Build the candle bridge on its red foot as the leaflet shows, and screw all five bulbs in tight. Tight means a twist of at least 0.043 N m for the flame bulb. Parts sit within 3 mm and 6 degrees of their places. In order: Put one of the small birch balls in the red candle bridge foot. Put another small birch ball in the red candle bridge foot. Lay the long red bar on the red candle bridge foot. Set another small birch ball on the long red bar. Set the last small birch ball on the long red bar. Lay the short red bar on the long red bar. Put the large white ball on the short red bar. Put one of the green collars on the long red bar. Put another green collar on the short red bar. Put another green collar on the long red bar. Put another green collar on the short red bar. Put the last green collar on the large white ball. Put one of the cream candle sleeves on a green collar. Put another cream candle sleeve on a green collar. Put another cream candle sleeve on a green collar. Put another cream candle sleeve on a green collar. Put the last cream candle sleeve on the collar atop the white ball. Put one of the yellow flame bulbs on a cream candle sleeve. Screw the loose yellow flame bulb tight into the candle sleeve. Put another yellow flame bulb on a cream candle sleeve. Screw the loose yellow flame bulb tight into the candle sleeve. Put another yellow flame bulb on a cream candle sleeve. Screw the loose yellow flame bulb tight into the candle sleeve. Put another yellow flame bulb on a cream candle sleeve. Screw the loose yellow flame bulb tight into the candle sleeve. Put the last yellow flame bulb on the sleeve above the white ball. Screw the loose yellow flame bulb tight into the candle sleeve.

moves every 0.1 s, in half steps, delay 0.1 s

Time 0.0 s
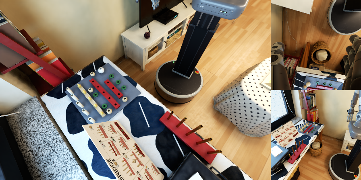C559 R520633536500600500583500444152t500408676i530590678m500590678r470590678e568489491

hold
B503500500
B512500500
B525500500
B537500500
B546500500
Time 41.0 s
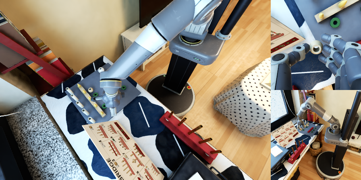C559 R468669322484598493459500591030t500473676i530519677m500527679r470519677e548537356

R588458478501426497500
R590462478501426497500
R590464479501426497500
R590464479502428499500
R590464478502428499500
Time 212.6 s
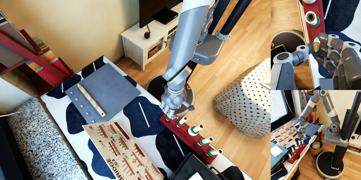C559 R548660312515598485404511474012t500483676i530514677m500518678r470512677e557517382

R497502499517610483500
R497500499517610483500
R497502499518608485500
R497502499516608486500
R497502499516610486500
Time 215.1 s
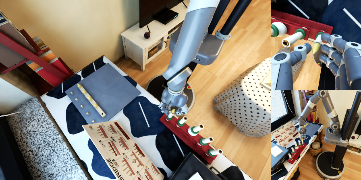C559 R547660312514598486408519536023t500477676i530521678m500523679r470520678e561516381

R498500501484394514500
R498500501484392514500
R501500502484392514500
R501500502482392515500
R500500500483392517500
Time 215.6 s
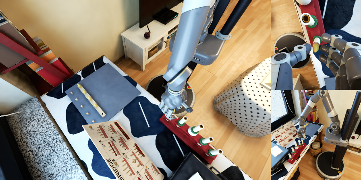C559 R547660312515598486423502437022t500476676i530521678m500522678r470521678e554517384

R500500500485392516500
R500500500485392516500
R498500501484394514500
R498498501484394514500e460512519
R498500501485392516500
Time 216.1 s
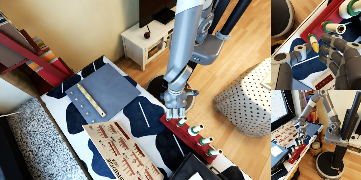C559 R547660313515598485527482405022t500476676i530521678m500522678r470521678e545519388

R497500499485392516500
R502500499484392514500
R500500500484392514500
R500500500483394517500
R499500498483394517500t500505500i500496500m500497500r500496500
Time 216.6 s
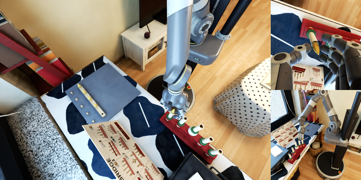C559 R547660312515598485596483480022t500476676i530521678m500522678r470521678e535523393

R500500500485392516500t500506500i500495500m500496500r500495500
R500500500486400514500t500506500i500495500m500496500r500495500
R500500500491434510500t500506500i500495500m500496500r500495500
R500500500495470504500t500501500i500499500m500499500r500499500
R500500500498496501500t500503498i500500499m500498499r500499499
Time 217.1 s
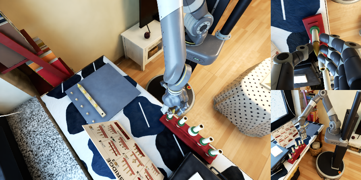C559 R547660312515598486586495551013t500482677i530515678m500519678r470515678e527528396

R500500500501516497500t500505497i500499499m500497499r500499499
R502500499508550493500
R500500500513582489500t500505499i500498500m500495499r500498500
R501500502514594486500t500505499
R501500502513596484500
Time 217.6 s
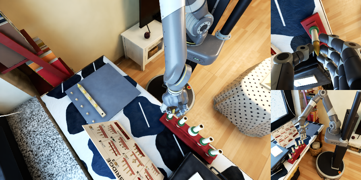C559 R547660312514598485599487508012t500484675i530514677m500519678r470513677e533524394

R501500502515596484500m500495498
R503500501516598486500
R503500501514596486500
R503500503514596486500
R503500503515596484500
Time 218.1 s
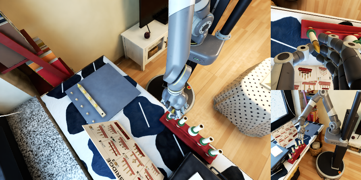C559 R547660312514598485562479424012t500483676i530513677m500519678r470513677e542520390

R504500499513596484500
R504500499514596486500
R504500499514590486500
R504500499508554493500
R501500497503518497500
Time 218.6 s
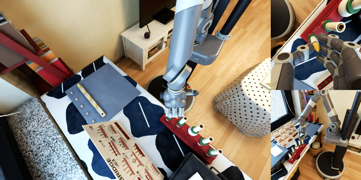C559 R547660313515598486479489403012t500483676i530513677m500518678r470513677e550518386

hold
hold
Rt500506497i500499499m500495498r500499499
R502502499t500512495i500496498m500492497r500496498
R503502501498500501500t500517492i500493497m500489496r500493497
R503500501500504500500
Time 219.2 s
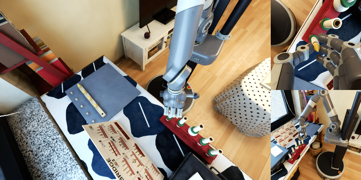C559 R547660313515598486475490404011t500485675i530511676m500519678r470510676e550518387

R502500499503518497500t500516493m500487496
R503500497505534496500
R503500497508550493500m500485495
R503500497509564490500i500499500r500499500
R503500497511572490500
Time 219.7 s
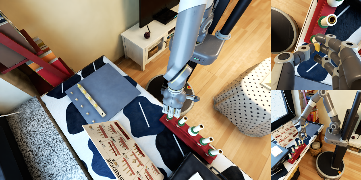C559 R547660313515598486446496416010t500486675i530506674m500520678r470506674e553517385

R502500495511574490500
R502500493511574490500
R502500493511570490500
R502502493506544493500
hold
